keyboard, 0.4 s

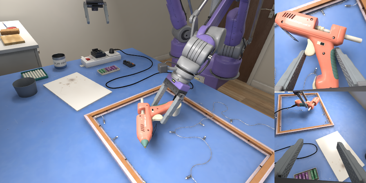R -181 183 880, 24 60 -76, -95 -1 -31, 80. L 91 391 459, -41 90 -17, -38 0 93, 69. Camera 484, 2 55 83, 100 -4 0

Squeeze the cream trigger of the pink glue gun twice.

L> a63 r7 w66 e5 x3
